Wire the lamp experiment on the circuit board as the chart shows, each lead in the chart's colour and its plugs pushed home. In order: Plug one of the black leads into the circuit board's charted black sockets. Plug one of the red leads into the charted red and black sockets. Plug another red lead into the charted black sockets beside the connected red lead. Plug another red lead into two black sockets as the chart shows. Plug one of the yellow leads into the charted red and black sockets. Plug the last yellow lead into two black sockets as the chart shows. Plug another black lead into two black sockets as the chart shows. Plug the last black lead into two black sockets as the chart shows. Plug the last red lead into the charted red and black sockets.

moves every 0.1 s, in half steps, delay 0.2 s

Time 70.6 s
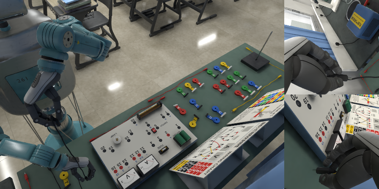C550 R439727322520589459589500545012t516532624i524560625m506559625e341688350 L437621329530589466575500566005t516465624i524445626m507444626e455622412

Rt500502499i500499499m500499499
Rt500506498i499498499m500498498
Rt501510496i499497498m500497497
Rt501512496i499495498m500496498
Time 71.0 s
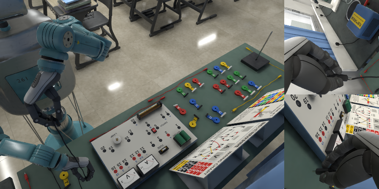C550 R439727322520589459589500545007t515534625i524557626m506555626e341688350 L437621329530589466575500566005t516465624i524445626m507444626e455622412

Rt501510497
Ri499494498m499495498
Lt502490497i498506498
hold
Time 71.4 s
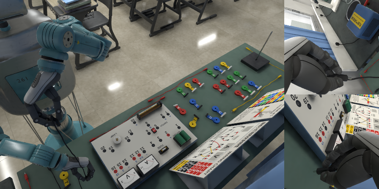C550 R439727322520589459589500545005t516536624i524558625m507555625e341688350 L437621329530589466575500566005t516465624i524445626m507444626e455622412

hold
hold
R490490503 L501512504
R478476509500502500500 L503528510500498500500
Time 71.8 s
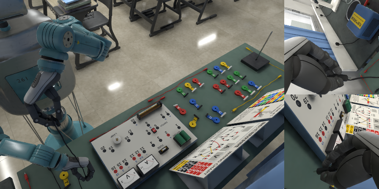C550 R439727322520589459589500545004t516536624i524558625m506554625e341688350 L437621329530589466575500566005t516465624i524445626m507444626e455622412

R459454515500504500500 L506556519500496500500
R443434518500506500500m500497499 L507580529500494500500e545566530
R431420521500506500500 L509598535501494502500e548576540
R424416525501506502500 L510606539501494502500e543580545
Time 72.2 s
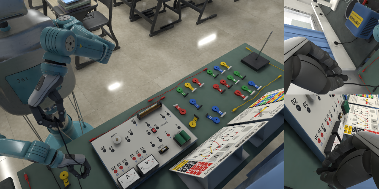C550 R434722324520589459590500543004t516536624i524558625m506554625e336690349 L438628331531589466574500567005t516465624i524445626m507444626e459628414

R425418523501506502500 L510612539501492502500
R433428521501506502500 L510610539500492500500
R452448515502506501500 L510610539502492499500
R471466509 L512610538502494499500
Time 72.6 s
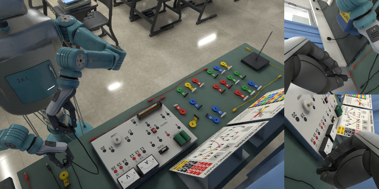C550 R419704329518589458592500539005t516536624i524558625m506554625e325690345 L440650339532589468570500571005t516465624i524445626m507444626e468646423

R487484504 L512612538502494501500
L510610539501492502500
L509602537500494500500
L508590533502494499500
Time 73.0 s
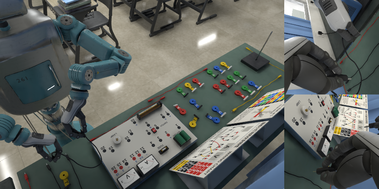C550 R411696331517589458593500537005t516536624i524558625m506554625e321688343 L442675348534589470566500575005t516465624i524445626m507444626e472661436

L505564524
L504538513500498500500
L502518506t500490497i499506497
hold
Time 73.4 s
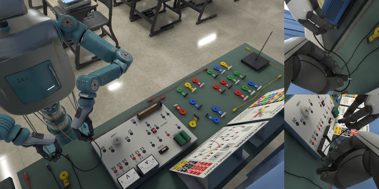C550 R411696331517589458593500537005t516536624i524558625m506554625e321688343 L444694355535589472563500578005t516465624i524445626m507444626e473671447

Ri498493498
hold
hold
hold
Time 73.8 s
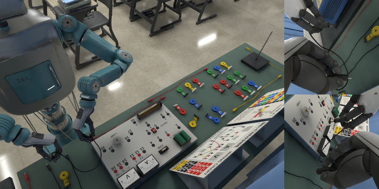C550 R411696331517589458593500537005t516536624i524558625m506554625e321688343 L444696355535589472563500578005t516465624i524446625m507444626e473672448

B500503500
B500508500
B500515500
B500522500
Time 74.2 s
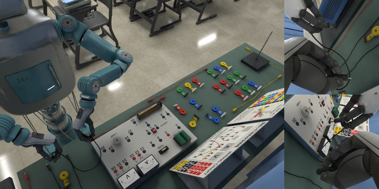C550 R411696331517589458593500537005t515536624i524558626m506554625e321688343 L444696355535589472563500578005t516465624i524446625m507444626e473672448

B501529500
B501536500
B501542500
B500547500
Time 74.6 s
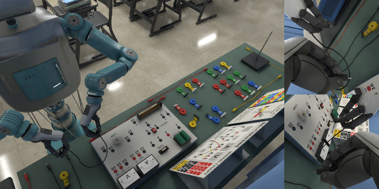C550 R419696337517589458593500537005t515536624i524557626m506554625e329688348 L452696361535589472563500578005t516465624i524446625m507444626e481672454

B500552500
B501556500
B501560500
B501563500
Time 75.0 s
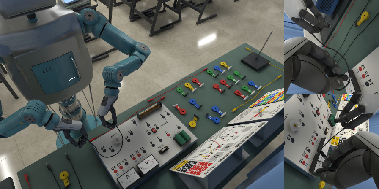C550 R436696349517589458593500537005t515536624i524557626m506554625e346688360 L469696373535589472563500578005t516465624i524446625m507444626e498672466

B501566500
B501568500
B501569500
B501569500
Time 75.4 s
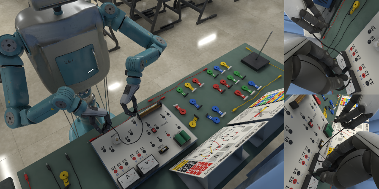C550 R459696365517589458593500537005t515536624i524557626m506554625e369688377 L492696389535589472563500578005t516465624i524446625m507444626e521672482

B501569500
B501568500
B501567500
B501564500
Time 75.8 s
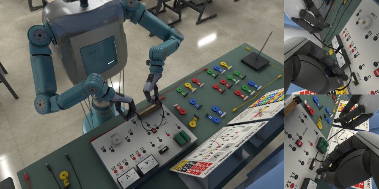C550 R485696383517589458593500537005t515536624i524557626m506554625e395688395 L518696408535589472563500578005t516465624i524446625m507444626e547672500

B501561500
B501557500
B501553500
B501548500
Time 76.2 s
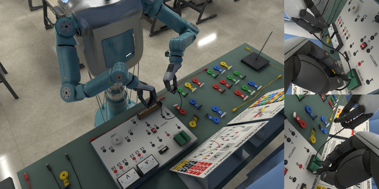C550 R509696400517589458593500537005t515536624i524557626m506554625e419688412 L542696425535589472563500578005t516465624i524446625m507444626e570672517

B500542500
B500536500
B501530500
B501523500
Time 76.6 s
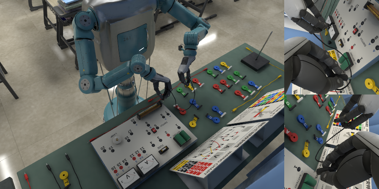C550 R527696413516589458593500537005t515536624i524557626m506554625e437688424 L560696437535589472563500578005t516465624i524446625m507444626e588672530

R499500498 Lt501489497i499505499 B500517500
B500510500
hold
hold
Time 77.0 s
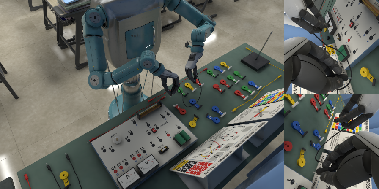C550 R536696419516589458593500537005t515536624i524557626m506554625e446688431 L569696443535589472563500578005t516465624i524445625m507444626e597672536

hold
hold
hold
hold
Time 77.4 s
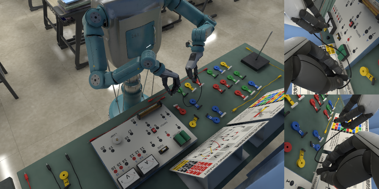C550 R536696420517589458593500537005t515536624i524557626m506554625e446688431 L569696444535589472563500578005t516464625i525446626m507444626e598672537

hold
hold
R506510492 L505508488
R511522482504500501500 L512516471
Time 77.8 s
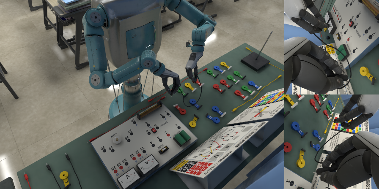C550 R537696420517589458593500537005t515536624i524557626m506554625e446688431 L570696444535589472563500578005t516464625i525446626m507444626e598672537

R523540466509500501500 L521532447
R533556450509500501500 L530544426
R541572441511500501500 L535550416
R543578436513502500500 L534550419
